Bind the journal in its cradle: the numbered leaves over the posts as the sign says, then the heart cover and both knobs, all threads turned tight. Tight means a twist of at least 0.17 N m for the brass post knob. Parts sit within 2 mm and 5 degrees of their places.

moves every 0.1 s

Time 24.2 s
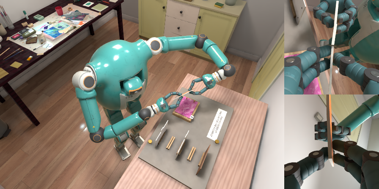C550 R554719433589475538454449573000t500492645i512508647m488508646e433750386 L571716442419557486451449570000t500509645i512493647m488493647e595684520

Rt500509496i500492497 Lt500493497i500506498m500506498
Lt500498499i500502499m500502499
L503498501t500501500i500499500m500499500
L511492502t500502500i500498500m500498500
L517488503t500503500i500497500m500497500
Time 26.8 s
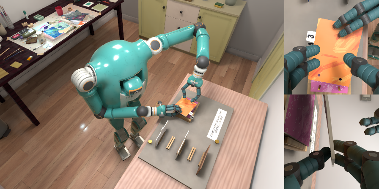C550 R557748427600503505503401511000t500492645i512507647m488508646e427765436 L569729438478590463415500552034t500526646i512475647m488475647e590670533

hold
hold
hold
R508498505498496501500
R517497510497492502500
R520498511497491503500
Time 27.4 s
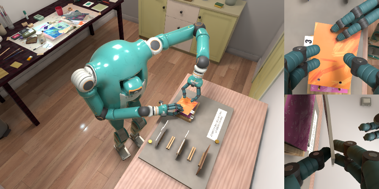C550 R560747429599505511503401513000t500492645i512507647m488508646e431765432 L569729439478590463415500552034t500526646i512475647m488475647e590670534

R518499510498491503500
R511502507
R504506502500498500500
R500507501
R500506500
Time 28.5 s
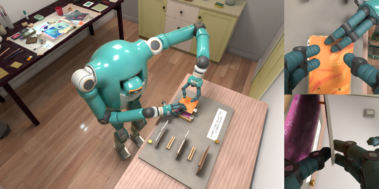C550 R565750432598508519505402517000t500492645i512507647m488508646e435764425 L569729439478590463415500552034t500526646i512475647m488475647e590670534

hold
R501499501499499504500t500507497i500494497m500495498e505500508 L492496491502500499500t500499500i500501500m500501500
R501498501499499508500t500502499i500498499m500498499 L483491481504500498500t500496499i500504499m500504499
R501499500498500512500t500499500i500501500m500501500 L474487470506500497500t500498500i500502500m500502500
R501499500497500514500t500498500i500502500m500502500e516496503 L467485462508500495500t500496499i500503499m500503499
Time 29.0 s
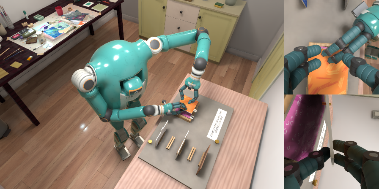C550 R566749433596520519516403519000t500491645i512508647m488509647e439763429 L563726431481593468415500552030t500524645i512477646m488477647e594675521

R501501500498500515500t500497500i500503500m500503500e516495492 L463487458509500495500t500500501i500501500m500501500
R500502499498500514500t500496500i500504500m500505500 L461491457509500495500i500500501m500500501
R497503498498500511500t500494500i500506500m500505500 L460495456509500494500t500501500i500499500m500499500
R493503497498500507500t500496500 L460500457509500494500e479495421
R490502496499500504500i500503500 L460504456508500495500e471494426
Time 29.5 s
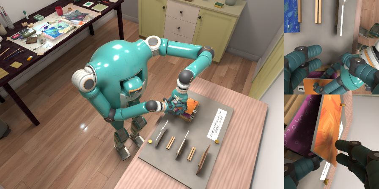C550 R564751432589541517537410523012t500485645i512514647m488514647e445761426 L543722408491598485414500552029t500524645i512477646m488477647e591677475

R487502494t500499500 L461508457508500495500
R485502493500500499500 L464512460508500495500
R484500493500500497500 L467513464507500495500
R485495495501500494500 L475511474504500497500
R488492496502500491500 L485507484502500498500
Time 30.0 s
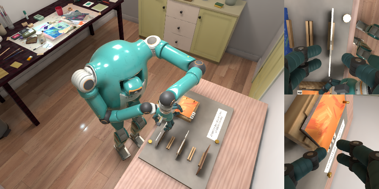C550 R556751428591538517534409523014t500484645i512515647m488515647e437764425 L525728387499600499414500551029t500524645i512477646m488477646e571677445

R494495498 L494503493
R498498499501500498500
R500500500500500499500
L500501500
R500500500
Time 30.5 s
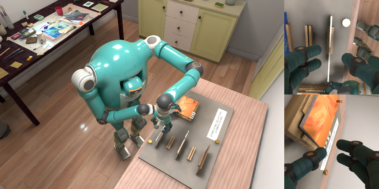C550 R554749428593532518528407522014t500484645i512515647m488515647e433764424 L523729385500600500414500551029t500524645i512477646m488477646e569677443

hold
hold
R497498501498499498500t500492500i500508500m500508500 L503508504t500496500i500504500m500504500
R492495501496497495500t500490500i500510500m500510500 L507517507
R486492502493494491500 L509527509t500496500i500504500m500504500
R481488503490493487500 L509532508t500496500i500504500m500504500
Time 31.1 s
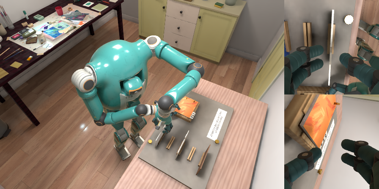C550 R551747428594526520520406528031t500475646i512523647m488523647e429765421 L525736388500600500414500551022t500520645i512481646m488481646e572681445

R477486503488492484500 L505527505t500496500i500504500m500504500
R476484502486492483500 L502518502t500496500i500504500m500504500
R476483501486493482500 L500509500t500496500i500504500m500504500
R478484502486493481500 Lt500496500i500504500m500504500
R479484502486494481500 L500500500t500496500i500504500m500504500
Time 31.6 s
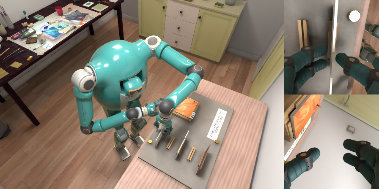C550 R538738430595501530485416552034t500474645i512525647m488525647e411760402 L527744389500600500414500551011t500514645i512486646m488486646e573686447

R480484501487496481500 Lt500496500i500504500m500505500
R481484500487497481500 Lt500496500i500504500m500505500
R483485499488497482500 Lt500496500i500504500m500505500
R486488500491498484500 Lt500496500i500505500m500505500
R489490500493499487500 Lt500501500i500505500m500501500
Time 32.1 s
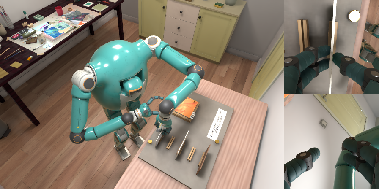C550 R528730430590478538457440567034t500474645i512525647m488525647e405747382 L527744389500600500414500551001t500509646i512491647m488492647e573685447

R493493500494500491500 L500498500t500498499i500501499m500502499
R496495500496500494500 L500495500t500494497i500503498m500504498
R498498500 L500487500t500490495i500504497m500506497
L500477501t500490495i500506497m500507497
L503462504500501500500t500491496
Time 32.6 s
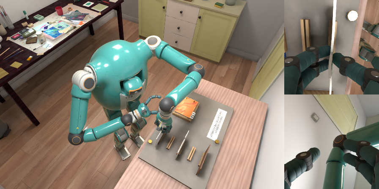C550 R526727430587471539451449571034t500474645i512525647m488525647e405745379 L527738389500600500414500551000t500508645i512492646m488493646e573682447

L508454510
L519462523501504503500
L531475535501506506500
L539485541502506512500
L540488543502507518500
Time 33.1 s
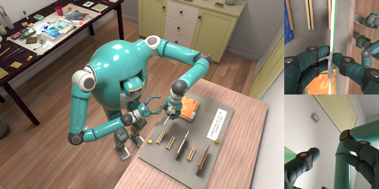C550 R526727430587471539451448571034t500474645i512525647m488525647e405745379 L539721404491600501419492558000t500508645i512492646m488493646e585676463

L540491543502507521500
L539492543502507521500
L539494543502507521500
R501500499 L539496543501506521500e509506552
R506498497 L538498541500506520500
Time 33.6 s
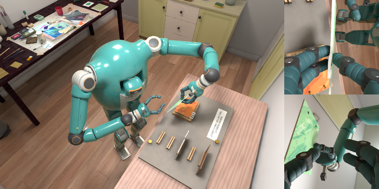C550 R526727430587472539451448571034t500474645i512525647m488525647e405745379 L560717428453588507436461567000t500508645i512492646m488493646e596681496

R513496494 L534498537499506518500
R519495491 L526500528500504514500
R522494489 L516501518500502509500
R518495491 L507500508
R511496494 L502500502501501501500
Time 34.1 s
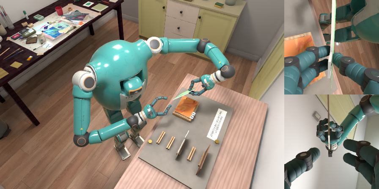C550 R535725425587471539451448571034t500474645i512525647m488525647e414743376 L571716442435575509451449570000t500508645i512492646m488493646e596684508

R505498497
hold
L500500500500500499500
hold
hold
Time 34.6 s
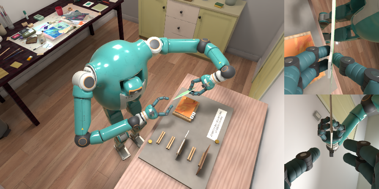C550 R537724425587472539451448571034t500474645i512525647m488525647e415743376 L572716442435576510451448570000t500508645i512492646m488493646e596684508

hold
hold
L499500499
hold
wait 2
R510496504501500501500t500505500i500494500m500495500
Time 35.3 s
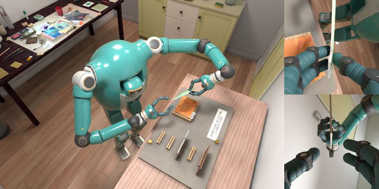C550 R537724425588472539452448571034t500474645i512525647m488525647e415743376 L571716442435576510451449570000t500508645i512492646m488493646e596684507

R521492508501499503500
R530489512501499504500t500505500i500494500m500495500
R535489515501500503500t500505500i500494500m500495500
R529492513t500505500i500494500m500495500
R519495508t500505500i500494500m500495500
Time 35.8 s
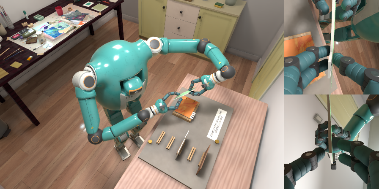C550 R553719432588475540453445569017t500483645i512516647m488517647e431748382 L571716442435576510451449570000t500508645i512492646m488493646e596684507

R509497503t500505500i500494500m500495500 L500499500
Rt500505500i500494500m500495500
Rt500505500i500494500m500495500
Rt500505500i500494499m500495500
Rt500505500i500494499m500495500
